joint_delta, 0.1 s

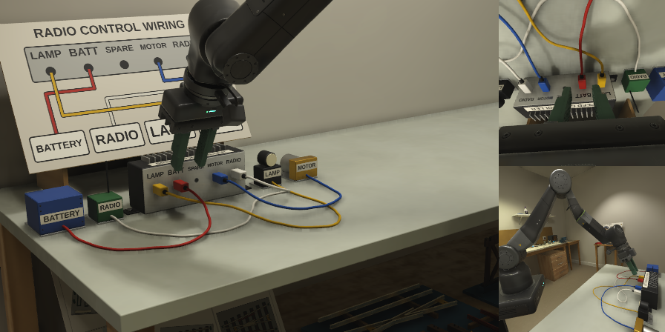R joints -1 50 84 -37 33 76, 685 -114 89, 32 -32 -89, 71 70 0, 30. Torso joints 446. Camera 391 922 355, 18 -95 -25, -98 -18 -2

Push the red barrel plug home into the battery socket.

R474444531518533500500
